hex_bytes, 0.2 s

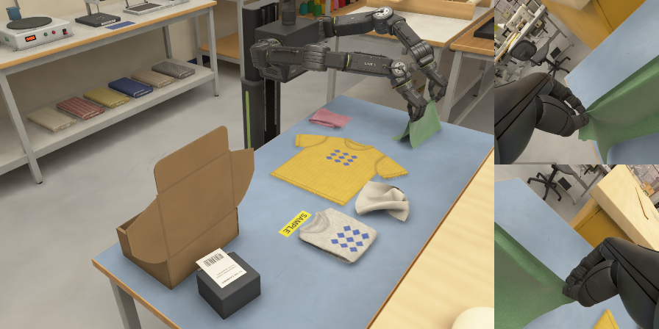R 601 766 1455, 0 100 0, 76 -1 -65, 0, tips 14 27 104, 16 39 104, 4 37 105, -11 38 102, -23 40 92. L 732 765 1617, 0 100 0, -76 0 65, 0, tips 15 -35 103, 17 -48 105, 3 -40 105, -11 -38 102, -23 -40 91. Base. Camera 882, -2 55 84, 100 4 0

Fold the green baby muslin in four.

7F97ED7DA800800800FFF8008008008008008008008008008008008008008008007FD8217D7800800800FFF800800800800800800800800800800800800800800800800800800
